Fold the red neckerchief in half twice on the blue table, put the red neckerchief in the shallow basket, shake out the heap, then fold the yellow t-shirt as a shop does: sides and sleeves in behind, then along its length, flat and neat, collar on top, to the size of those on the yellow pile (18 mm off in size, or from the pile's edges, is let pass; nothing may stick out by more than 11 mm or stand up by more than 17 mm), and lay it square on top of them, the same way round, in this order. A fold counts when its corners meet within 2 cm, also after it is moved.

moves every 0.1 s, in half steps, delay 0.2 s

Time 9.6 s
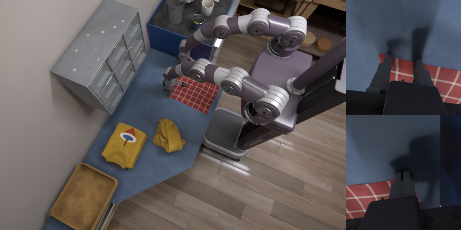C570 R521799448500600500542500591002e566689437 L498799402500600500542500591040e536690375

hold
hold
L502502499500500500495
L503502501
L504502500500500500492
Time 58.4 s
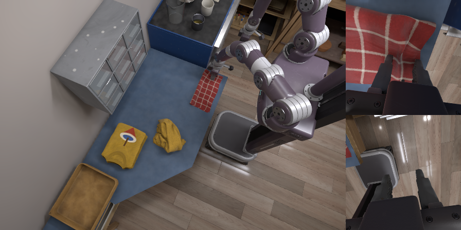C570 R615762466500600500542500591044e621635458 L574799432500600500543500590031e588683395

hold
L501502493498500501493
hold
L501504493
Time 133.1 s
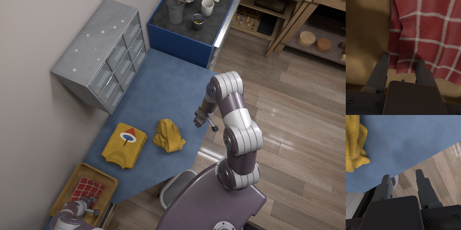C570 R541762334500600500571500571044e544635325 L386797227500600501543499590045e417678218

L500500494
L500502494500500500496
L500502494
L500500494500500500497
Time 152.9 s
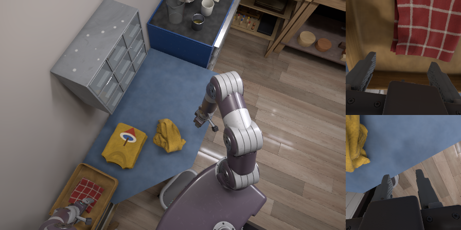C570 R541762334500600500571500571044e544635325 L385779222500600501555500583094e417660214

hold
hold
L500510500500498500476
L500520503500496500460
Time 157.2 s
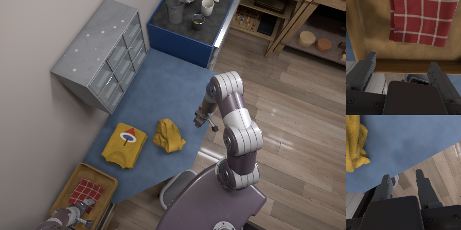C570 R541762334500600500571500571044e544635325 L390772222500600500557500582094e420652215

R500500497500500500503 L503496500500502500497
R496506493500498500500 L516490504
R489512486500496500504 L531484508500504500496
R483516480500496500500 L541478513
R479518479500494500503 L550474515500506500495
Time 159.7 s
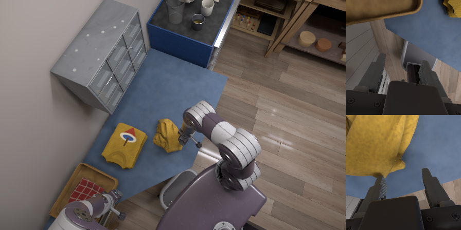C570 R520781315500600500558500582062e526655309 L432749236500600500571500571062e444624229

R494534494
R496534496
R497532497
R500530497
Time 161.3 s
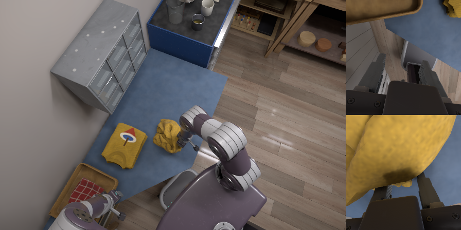C570 R518797313498600500558502582046e523671310 L432749236500600500571500571062e444624229

hold
hold
hold
R504512507500500494490
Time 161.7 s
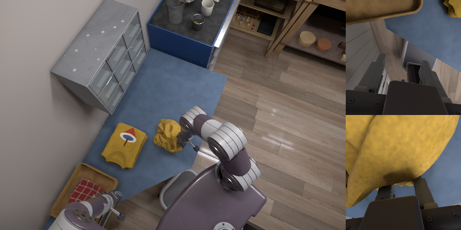C570 R518797313498600500557501582035e523671310 L432749236500600500571500571062e444624229

R504512507500500494490
R504514507501500496493
hold
R504512507
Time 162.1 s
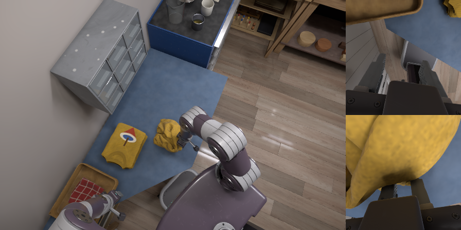C570 R518797313498600500557501582028e523671310 L432749236500600500571500571062e444624229

R504512507501502496490
hold
R504514507500502497495
hold
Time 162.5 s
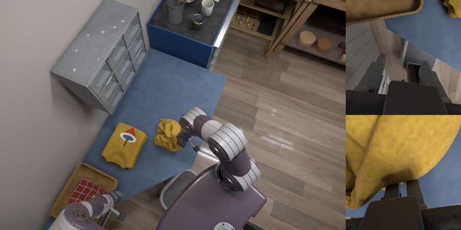C570 R518797313498600500557501582016e524671308 L432749236500600500571500571062e444624229

hold
R503512508500500494493
hold
hold
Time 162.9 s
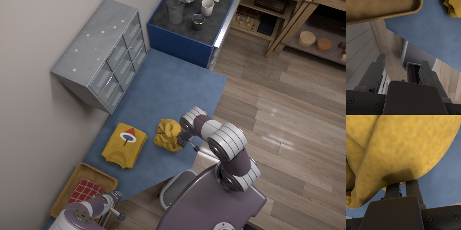C570 R518797313498600500557501582008e523670309 L432749236500600500571500571062e444624229

hold
hold
hold
hold
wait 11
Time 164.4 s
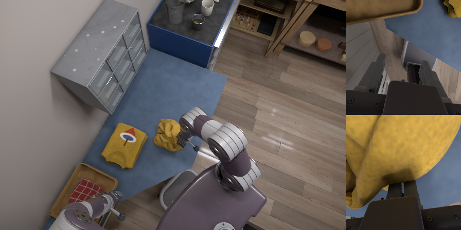C570 R518797313499600500557501582008e523671309 L432749236500600500571500571062e444624229

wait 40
R499500507
R497484508
R494468506
R492454503
R492446500
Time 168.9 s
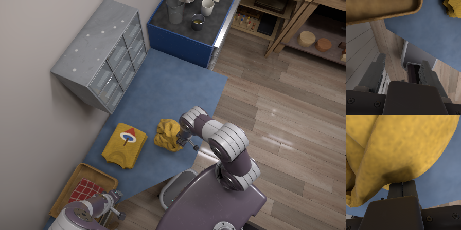C570 R517792314500600500557500582006e523667308 L432749237500600500571500571062e444624229

R490442499
R489438500
R490438499
R492438500
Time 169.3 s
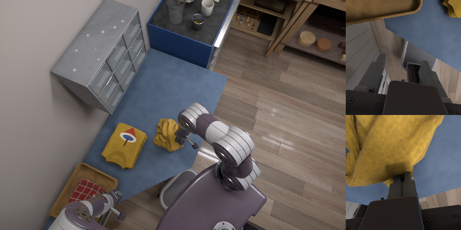C570 R514780314500600500557500582006e522655308 L432749236500600500571500571062e444623229

R492438500
R490440499
R490444499
R493450499
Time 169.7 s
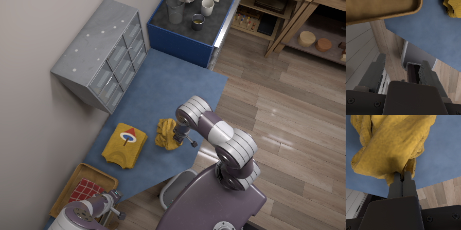C570 R512767314500600500557500582006e519642308 L432749236500600500571500571062e444623229

R496456499
R496464499
R499472499
R500486497
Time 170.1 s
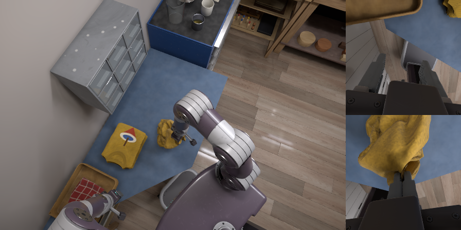C570 R510758314500600500557500582006e518632308 L432749236500600500571500571062e444623229

R501496499
hold
hold
R501498499
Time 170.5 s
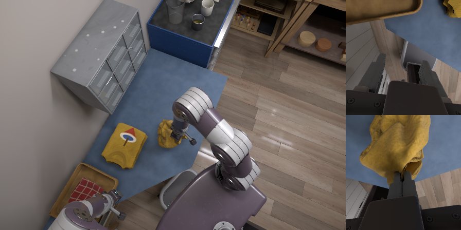C570 R510757314500600500557500582006e517630308 L432749236500600500571500571062e444623229

hold
hold
hold
hold
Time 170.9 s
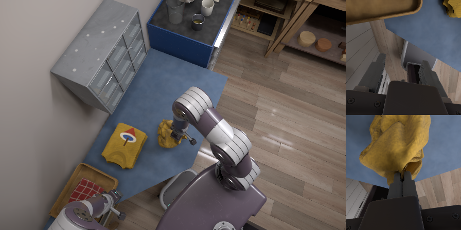C570 R510757314500600500557500582006e517630308 L432749236500600500571500571062e444623229

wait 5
R494480506503502506500e501482501 Le501500499
R487458513507506510500
R484446516509508511500
R482440518510508513500
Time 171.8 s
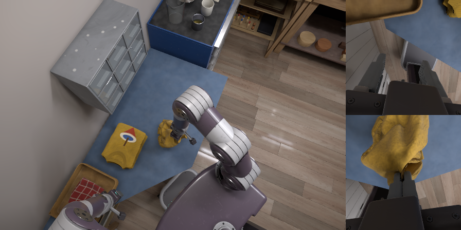C570 R508751316496600503560500580006e518626308 L432749236500600500571500571062e444624229

R480432520511508514500
R479426524513508516500
R477422526513508516500
R476420524514508517500
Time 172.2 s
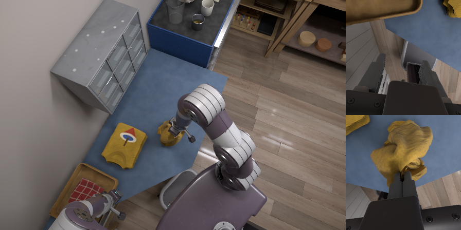C570 R504738321487598512564499577006e525614301 L432749236500600500571500571062e444624229

R475418526514508517500
R475416526514508517500
R475416526514506517500
R476418524516506516500
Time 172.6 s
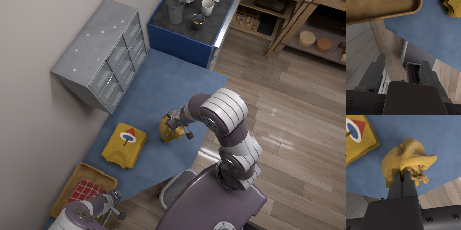C570 R497718327474593525569500572006e534603291 L432749236500600500571500571062e444624229

R476422524516504516500
R479422524516502516500
R480422523516500516500
R482422521516500516500
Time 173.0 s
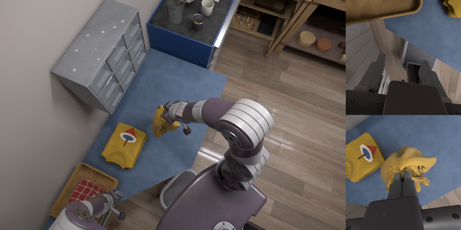C570 R492701332465586536571500571006e542597282 L432749236500600500571500571062e444624229

R482420521517500517500
R480418523517500517500e535496465
R480416523517500517500e532498467
R480414523518500518500e530496470
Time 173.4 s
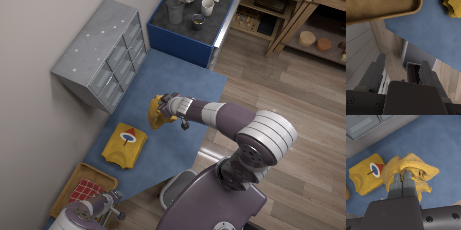C570 R488686336456578545571500570006e550595274 L432749236500600500571500571062e444624228

R480412523518500518500e524496476
R480414523518500518500e521496479
R482416521518500518500e517498483
R482416521518500518500
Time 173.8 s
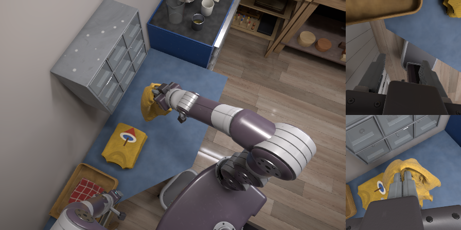C570 R483668341446565554571500570006e556594269 L432749236500600500571500571062e445624228

R483420520517500517500
R486426517516500516500
R487430516516500516500
R487434516516500513500
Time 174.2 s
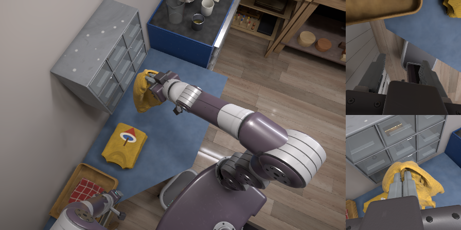C570 R478649346438549562571500571006e559594266 L432749236500600500571500571062e445624228

R490442513514500511500
R490448510511502511500
R492456509510502510500
R494466506509500508500
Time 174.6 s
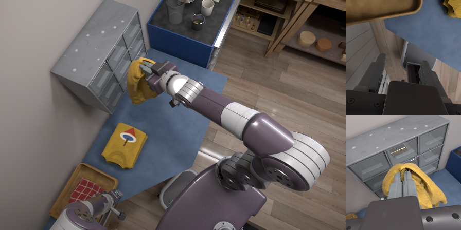C570 R475637349434538565571500571006e560594265 L432749236500600500571500571062e445624228

R500482503
R503492500
R503496497501500501500
hold
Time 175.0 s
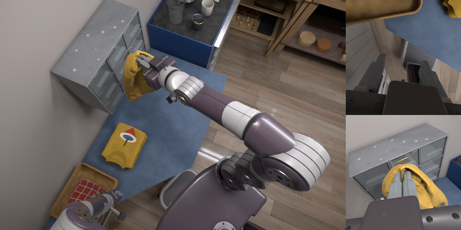C570 R474634350434535566571500571006e560594265 L432749236500600500571500571062e445624228

hold
hold
hold
R504498499
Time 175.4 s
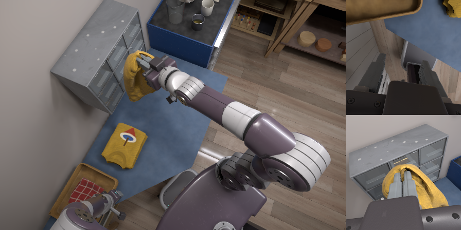C570 R474634350433534566571500571006e560594265 L432749236500600500571500571062e445624228

hold
R504498499
hold
hold
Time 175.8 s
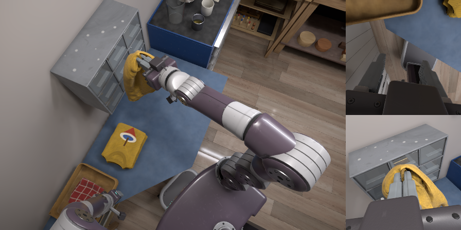C570 R474634350433534566571500571006e560594265 L432749236500600500571500571062e445624228

hold
hold
hold
hold
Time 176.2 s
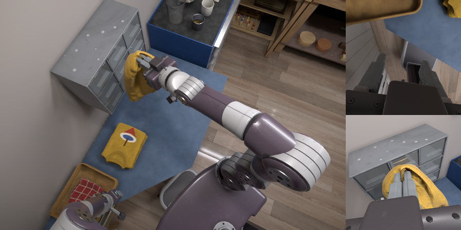C570 R474634350433534566571500571006e560594265 L432749236500600500571500571062e445624228

B497497504
B489488515
B480478528
B472468539
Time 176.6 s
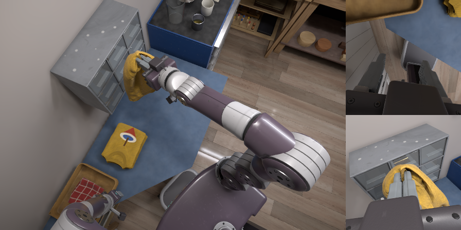C570 R473635348432534564568500573006e562594265 L435750233500600500569500573062e447624227

B466461547
B461456553
B460454556
B461454556
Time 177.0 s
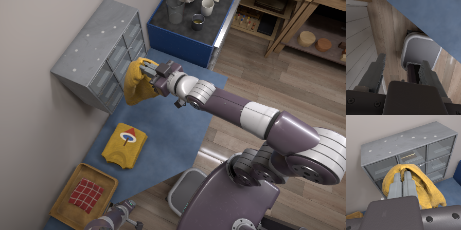C570 R481634339423534554557500582006e577594269 L459749220500600500557500582062e469623216

B464458552
B469464544
B476472534
B485483521
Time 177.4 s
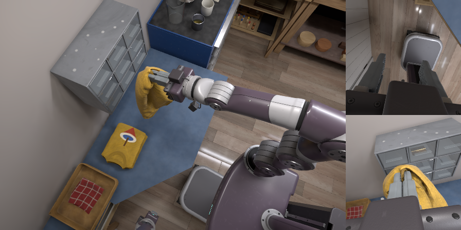C570 R487634333416534542544500590006e592594278 L483749211499600500545500589062e494624208

B493492509
B498493502
B499485499
B498472499
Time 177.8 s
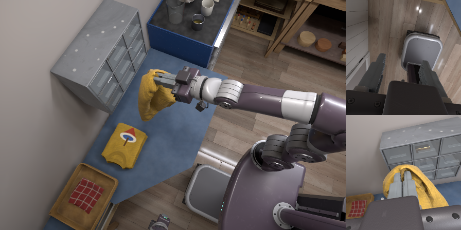C570 R488634332415534539542500591006e597594281 L487749210499600500542500591062e501624207

B496461500
B495451500
B494444500
B494438500
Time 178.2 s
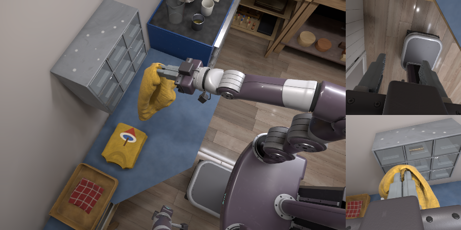C570 R495634345415534540542500591006e605594295 L495749224500600500542500591062e509623222

B493436500
B494435500
B494436500
B494441500
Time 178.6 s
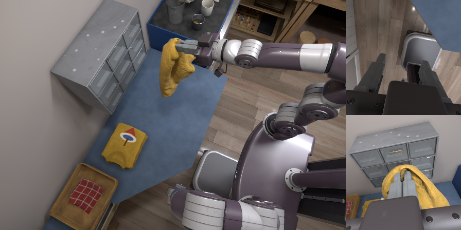C570 R511634373415534540542500591006e619594319 L510749251500600500542500591062e523624245

B494447500
B495454500
B497464500
B498475500
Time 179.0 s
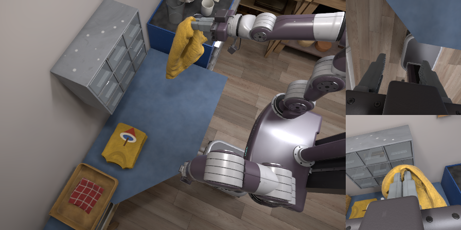C570 R524634393415534539542500591006e631594339 L523749271499600500542500591062e535624266

B499487500
hold
hold
hold
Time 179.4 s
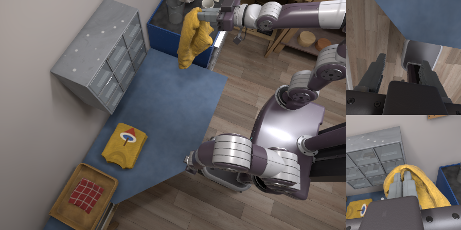C570 R526634397415534539542500591006e635594345 L525749275500600500542500591062e539624271

hold
hold
hold
hold
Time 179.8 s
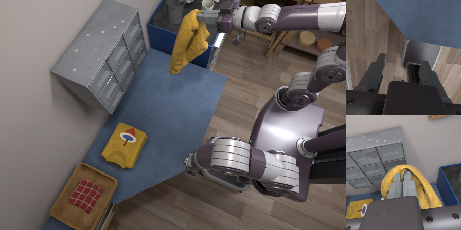C570 R525634396415534540542500591006e635594345 L524749275500600500542500591062e539624271

hold
hold
hold
hold
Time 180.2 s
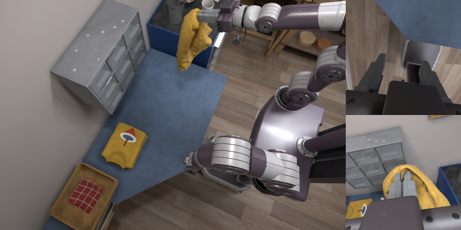C570 R525634396415534540542500591006e634594345 L524749275500600500542500591062e539624272

hold
hold
hold
hold
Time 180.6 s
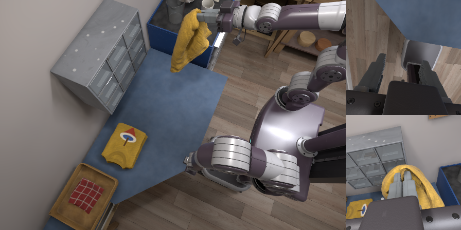C570 R525634396415534540542500591006e635594345 L524749275500600500542500591062e539624272

hold
hold
hold
hold
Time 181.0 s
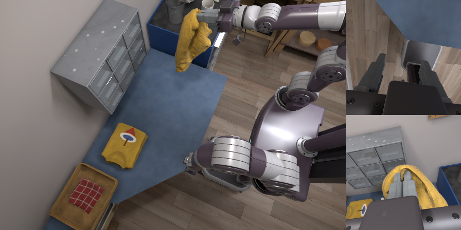C570 R525634396415534540542500591006e635594345 L524749275500600500542500591062e539624272

hold
hold
hold
hold
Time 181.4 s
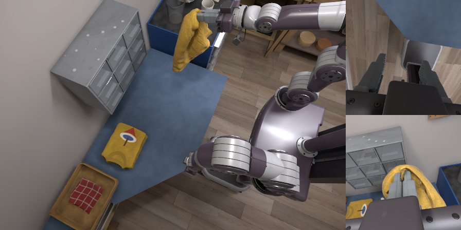C570 R525634396415534540542500591006e634594345 L524749275500600500542500591062e539624272

hold
hold
hold
hold
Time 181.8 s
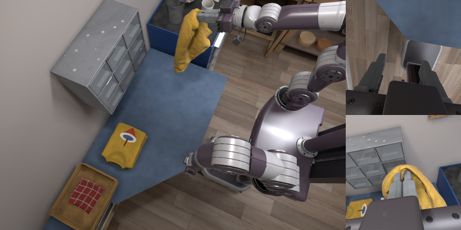C570 R525634396415534540542500591006e635594345 L524749275500600500542500591062e539624272

hold
hold
hold
hold
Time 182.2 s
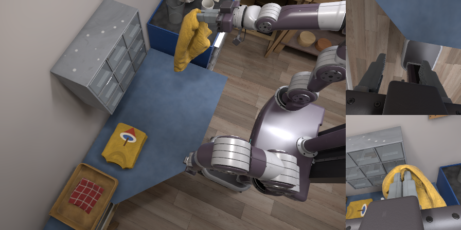C570 R525634396415534540542500591006e634594345 L524749275500600500542500591062e539624272

hold
hold
hold
hold
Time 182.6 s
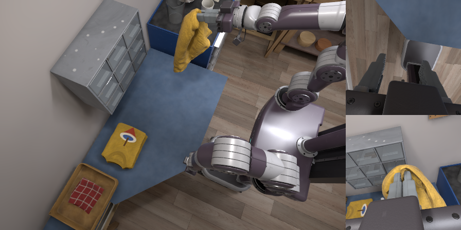C570 R525634396415534540542500591006e634594345 L524749275500600500542500591062e539624272

hold
hold
hold
hold
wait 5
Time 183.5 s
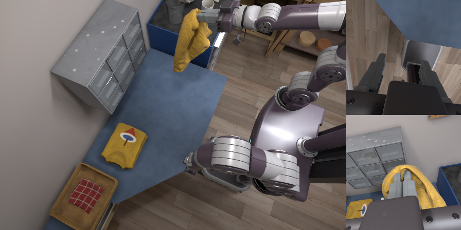C570 R525634396415534540542500591006e635594345 L524749275500600500542500591062e539624272

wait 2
R502502499498500496500
R498504496496500491500
R495506494495500489500
R496508495494500487500
R494508496493502486500
